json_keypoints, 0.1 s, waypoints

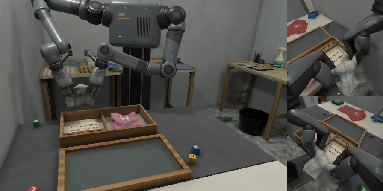R 330 -289 157, -48 6 -87, 75 55 -37, 0, tips 17 35 124, 24 50 125, 6 50 125, -13 48 121. L 301 -207 158, -29 -38 -88, -92 -13 36, 0, tips 15 -32 124, 23 -47 124, 6 -49 125, -13 -48 121. Base. Camera 1332 114 541, -93 -4 -36, -6 100 4
{"right": {"points": [387.5, -296.6, 262.0, 322.4, -294.4, 160.8, 337.3, -283.4, 153.4], "thumb": [17.3, 34.7, 123.6], "index": [23.8, 50.5, 124.9], "middle": [5.6, 50.5, 125.2], "ring": [-12.6, 47.9, 120.5]}, "left": {"points": [336.5, -161.8, 262.9, 291.9, -208.7, 161.3, 310.4, -206.1, 154.0], "thumb": [15.4, -32.2, 123.6], "index": [23.5, -47.3, 123.9], "middle": [5.6, -49.1, 125.1], "ring": [-12.6, -47.7, 120.6]}, "base": [0.0, 0.0, 0.000]}

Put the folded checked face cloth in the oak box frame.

{"right": {"points": [394.9, -293.4, 243.3, 330.1, -291.1, 141.8, 345.1, -280.1, 134.4], "thumb": [20.2, 62.5, 112.3], "index": [22.7, 32.5, 116.6], "middle": [5.6, 41.8, 120.4], "ring": [-12.8, 47.8, 120.5]}, "left": {"points": [342.2, -160.4, 243.8, 297.7, -207.3, 142.2, 316.1, -204.8, 134.9], "thumb": [20.1, -61.6, 111.7], "index": [22.6, -32.2, 116.9], "middle": [5.6, -39.2, 119.7], "ring": [-12.6, -47.9, 120.9]}}
